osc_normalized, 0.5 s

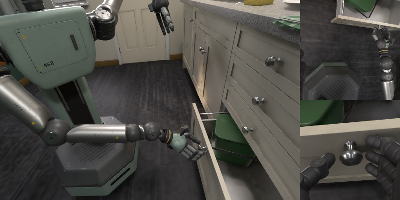R 597 277 225, 62 61 -50, 70 -71 0, 43, tips 0 -30 145, 23 30 147, 0 30 147, -23 30 147. L 280 468 664, 43 4 -90, 69 -65 30, 126, tips 0 76 145, 23 -74 147, 0 -74 147, -23 -74 147. Camera 803 -139 810, -63 52 -57, 69 72 -10

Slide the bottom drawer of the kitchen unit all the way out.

[0.006, 0.009, -0.003, 0.000, 0.000, 0.000, 0.43, 0.000, -0.030, 0.014, 0.000, 0.003, 0.004, 0.000, -0.001, 0.006, 0.000, -0.001, 0.006, -0.002, -0.001, 0.001, 0.000, 0.000, 0.000, -1.00, 0.000, 0.000, 0.000, 0.000, 0.000, 0.000, 0.000, 0.000, 0.000, 0.000, 0.000, 0.000]
